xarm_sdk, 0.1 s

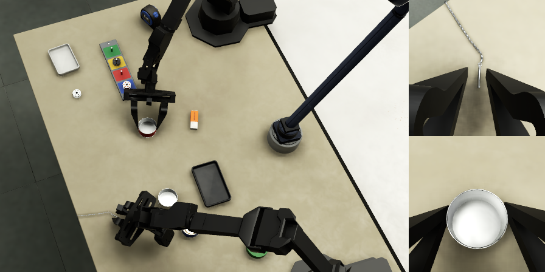R 389 -136 824, 24 67 -71, 96 -27 7, 54. L 540 117 818, 44 -43 -79, -68 -73 2, 18. Camera 612 678 2445, -21 -40 -89, -95 29 9
right.set_servo_cartesian([389.3, -135.6, 824.3, 174.7, -44.7, 78.0])
right.set_gripper_position(691)
left.set_servo_cartesian([539.5, 116.8, 818.1, 178.5, -37.9, -42.0])
left.set_gripper_position(232)

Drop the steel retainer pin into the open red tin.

right.set_servo_cartesian([389.1, -135.7, 824.4, 174.7, -44.7, 77.9])
right.set_gripper_position(633)
left.set_servo_cartesian([539.8, 117.1, 811.5, 178.6, -37.9, -41.9])
